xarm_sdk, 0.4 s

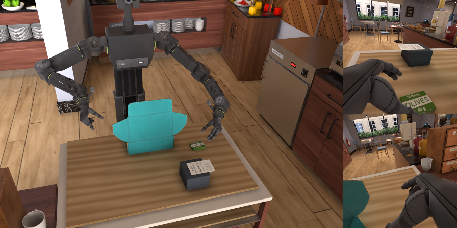R 563 -262 193, 39 63 -67, 85 -53 0, 60, tips 13 -10 103, 13 89 104, 5 37 64, -8 33 55, -18 33 50. L 662 287 87, 8 -71 -70, -100 -5 -7, 70, tips 13 2 105, 20 -80 106, 6 -80 106, -8 -34 55, -18 -33 50. Base. Camera 1822 -269 1073, -79 25 -56, 28 96 2
right.set_servo_cartesian([562.6, -262.1, 192.8, -179.9, -48.0, 58.2])
right.set_gripper_position(635)
right.move_thumb(12.8, -10.2, 103.3)
right.move_index(13.0, 88.6, 104.0)
right.move_middle(5.0, 36.7, 63.7)
right.move_ring(-8.3, 33.4, 55.3)
right.move_little(-17.9, 32.7, 49.8)
left.set_servo_cartesian([661.9, 286.5, 86.8, -174.1, -45.6, -91.6])
left.set_gripper_position(734)
left.move_thumb(12.7, 1.9, 104.8)
left.move_index(19.8, -80.5, 105.6)
left.move_middle(5.7, -80.2, 105.7)
left.move_ring(-8.5, -33.8, 55.4)
left.move_little(-18.0, -32.9, 50.1)
base.move(0.0, 0.0, 0.0)

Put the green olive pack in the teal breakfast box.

right.set_gripper_position(637)
right.move_thumb(12.7, -10.4, 103.6)
right.move_index(13.2, 89.0, 104.5)
right.move_middle(5.0, 36.5, 62.7)
right.move_ring(-8.3, 33.4, 55.4)
right.move_little(-17.4, 32.8, 49.2)
left.set_servo_cartesian([662.6, 277.3, 71.8, -174.3, -44.7, -91.5])
left.set_gripper_position(736)
left.move_thumb(12.8, 1.7, 105.0)
left.move_middle(5.7, -80.3, 105.7)
left.move_ring(-8.6, -33.9, 54.6)
left.move_little(-17.8, -32.9, 50.2)
base.move(0.1, 0.2, 0.0)
